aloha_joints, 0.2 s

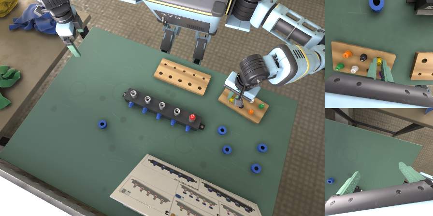R joints 156 68 -98 117 -69 103 -60, 421 -334 991, 0 0 -100, -93 -37 0, 110. L joints 127 68 -83 126 97 -98 40, 416 307 887, 0 0 -100, -31 -95 0, 13. Torso joints 304. Base. Camera 819 156 1628, -34 -13 -93, -32 95 -1
[2.217, 1.191, -1.444, 2.203, 1.691, -1.705, 0.706, 0.12, 2.720, 1.181, -1.712, 2.047, -1.203, 1.805, -1.050, 1.00, 0.304, 0.000, 0.000, 0.000]

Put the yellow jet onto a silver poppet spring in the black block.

[2.259, 1.138, -1.408, 2.163, 1.746, -1.759, 0.748, 0.08, 2.720, 1.181, -1.713, 2.045, -1.204, 1.805, -1.052, 1.00, 0.304, 0.000, 0.000, 0.000]
